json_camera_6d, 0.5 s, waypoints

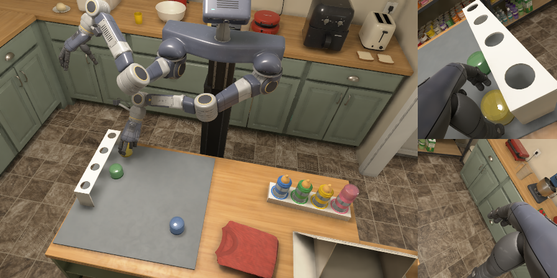R -522 -303 1203, -6 68 73, -90 27 -33, 96, tips 15 -12 123, 21 106 124, 4 106 125, -13 107 122, -28 104 102. L -385 32 1375, -26 64 73, 17 -71 68, 68, tips 15 -5 124, 24 -88 126, 6 -88 125, -10 -40 66, -22 -39 60. Base. Camera 1113, 7 -68 -73
{"right": {"position": [-0.522, -0.303, 1.203], "rotation": [0.423, 0.681, -0.597, -0.904, 0.271, -0.331], "gripper": 0.096, "thumb": [0.015, -0.012, 0.123], "index": [0.021, 0.106, 0.124], "middle": [0.004, 0.106, 0.125], "ring": [-0.013, 0.107, 0.122], "little": [-0.028, 0.104, 0.102]}, "left": {"position": [-0.385, 0.032, 1.375], "rotation": [-0.949, -0.304, -0.079, 0.170, -0.710, 0.683], "gripper": 0.068, "thumb": [0.015, -0.005, 0.124], "index": [0.024, -0.088, 0.126], "middle": [0.006, -0.088, 0.125], "ring": [-0.010, -0.040, 0.066], "little": [-0.022, -0.039, 0.060]}, "base": [0.000, 0.000, 0.000]}

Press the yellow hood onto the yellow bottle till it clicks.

{"right": {"position": [-0.522, -0.303, 1.203], "rotation": [0.423, 0.682, -0.597, -0.904, 0.271, -0.332], "gripper": 0.096, "thumb": [0.015, -0.012, 0.123], "index": [0.021, 0.106, 0.124], "middle": [0.004, 0.106, 0.125], "ring": [-0.013, 0.107, 0.122], "little": [-0.028, 0.104, 0.102]}, "left": {"position": [-0.392, 0.047, 1.393], "rotation": [-0.949, -0.305, -0.082, 0.171, -0.715, 0.678], "gripper": 0.050, "thumb": [0.015, -0.014, 0.124], "index": [0.024, -0.080, 0.125], "middle": [0.006, -0.078, 0.125], "ring": [-0.010, -0.040, 0.065], "little": [-0.021, -0.039, 0.060]}, "base": [0.000, 0.000, 0.000]}
